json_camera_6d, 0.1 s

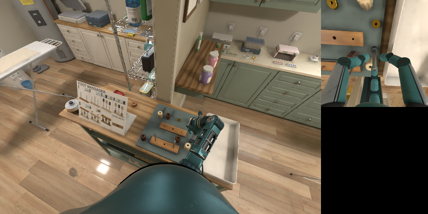R 211 178 835, 0 61 79, 66 60 -46, 30, tips 0 -24 153, 20 12 153, -20 12 153. Base. Camera 886, 0 -61 -79
{"arm": {"position": [0.211, 0.178, 0.835], "rotation": [0.755, -0.521, 0.398, 0.656, 0.597, -0.462], "gripper": 0.030, "thumb": [0.000, -0.024, 0.153], "index": [0.020, 0.012, 0.153], "middle": [-0.020, 0.012, 0.153]}, "base": [0.000, 0.000, 0.000]}

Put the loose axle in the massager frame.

{"arm": {"position": [0.211, 0.178, 0.835], "rotation": [0.755, -0.521, 0.398, 0.656, 0.597, -0.462], "gripper": 0.026, "thumb": [0.000, -0.020, 0.153], "index": [0.017, 0.010, 0.153], "middle": [-0.017, 0.010, 0.153]}, "base": [0.000, 0.000, 0.000]}
